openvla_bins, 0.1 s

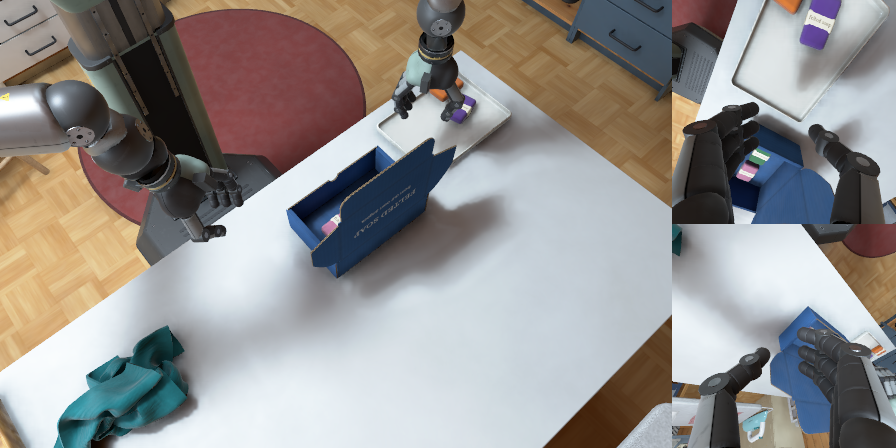R -185 -15 917, 37 36 86, 11 -93 35, 32, tips 0 -25 145, 23 24 146, 0 24 146, -23 24 147. L 177 -225 1113, 4 48 87, 93 31 -22, 57, tips 0 38 145, 23 -37 147, 0 -37 147, -23 -37 147. Base. Camera 1841, -4 -48 -88

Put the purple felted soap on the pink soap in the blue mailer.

128 128 128 128 128 128 65 128 128 128 128 128 128 128 128 128 128 128 128 132 124 129 127 122 116 129 128 128 128 128 128 128 128 128 128 128 128 128 128 128 128
